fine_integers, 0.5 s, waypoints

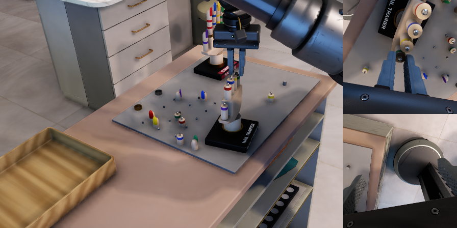R 400 -221 261, 0 0 -100, -68 -73 0, 110. L 415 262 199, 0 0 -100, 72 70 0, 14. Camera -331 851 708, 74 -38 -56, -51 -86 -8
39977,-22051,26072,-29242,11464,-4,11000,41452,26156,19859,12226,28920,22,1425

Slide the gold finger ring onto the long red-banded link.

39968,-22054,26038,-29244,11462,-1,11000,42905,27132,21663,12217,28900,-6,1425
